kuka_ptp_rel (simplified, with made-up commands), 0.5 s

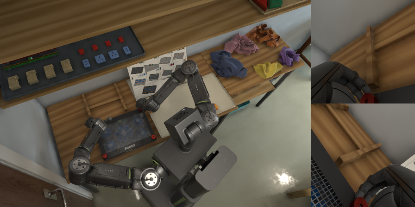R joints 100 36 -116 127 46 -75 107, 456 -89 49, -2 1 -100, 100 -6 -2, 19, tips 11 23 104, 20 54 105, 5 56 105, -8 34 48, -18 34 44. L joints 106 45 -125 107 53 -53 85, 567 199 51, 0 0 -100, -100 -9 0, 19, tips 14 -23 104, 20 -56 105, 5 -55 105, -8 -35 48, -18 -34 44. Torso joints 603. Base. Camera -42 341 1362, 31 -36 -88, -70 -71 4

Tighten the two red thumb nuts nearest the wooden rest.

R: PTP_REL {A1 14.15, A2 -19.27, A3 -13.97, A4 -10.50, A5 27.64, A6 1.67, A7 33.76}
R: GRIP(3.7)
R: SET_thumb({thumb_x 2.1, thumb_y 8.7, thumb_z -3.0})
R: SET_index({index_x 0.0, index_y -4.2, index_z -2.1})
R: SET_middle({middle_x -0.8, middle_y -5.2, middle_z -2.2})
R: SET_ring({ring_x 0.4, ring_y 1.1, ring_z -0.6})
R: SET_little({little_x -0.5, little_y 1.6, little_z -0.7})
L: PTP_REL {A1 -1.80, A2 2.94, A3 2.46, A4 -1.01, A5 3.13, A6 5.95, A7 -14.61}
L: GRIP(3.3)
L: SET_thumb({thumb_x -0.4, thumb_y -6.1, thumb_z -1.9})
L: SET_index({index_x -0.4, index_y 3.6, index_z -1.1})
L: SET_middle({middle_x -0.1, middle_y 3.6, middle_z -1.9})
L: SET_ring({ring_x -0.9, ring_y -0.9, ring_z -0.8})
